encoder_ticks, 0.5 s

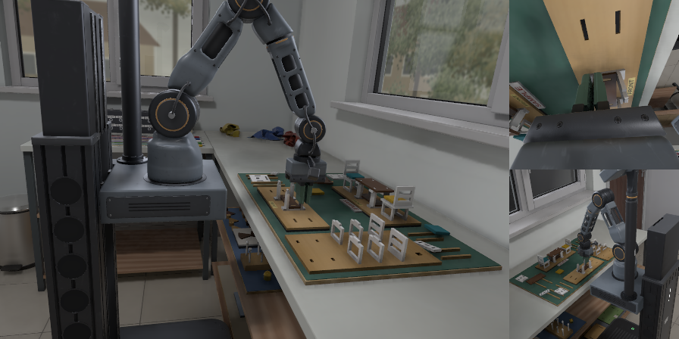R joints 9 25 131 0 25 81, 394 -51 60, 0 0 -100, -100 0 0, 5. Torso joints 465. Base. Camera 49 -905 372, 23 94 -26, 97 -22 6
2147,2328,3533,2050,2329,2972,5,465,0,0,2048

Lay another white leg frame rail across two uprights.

2145,2321,3533,2043,2336,2980,15,465,0,0,2048
